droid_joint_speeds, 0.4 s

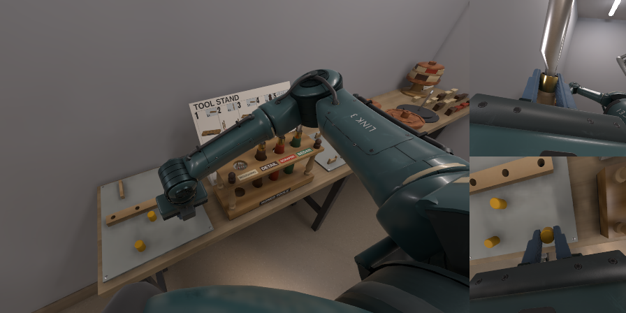R joints 91 19 -115 106 67 -66 91, 438 -38 40, 27 2 -96, 6 -100 0, 21. L joints 25 39 46 118 124 -76 -18, 336 342 506, 46 -83 32, -88 -48 1, 26. Torso joints 389. Base. Head -25 42. Camera 105 -35 524, 67 -31 -67, -42 -91 0

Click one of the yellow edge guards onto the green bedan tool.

[0.43, 0.24, 0.28, 0.20, 0.52, -0.27, -0.28, 1.00, 0.00, 0.00, 0.00, 0.00, 0.00, 0.00, 0.00, 1.00, -0.001, 0.000, 0.000, 0.000, 0.00, 0.00]
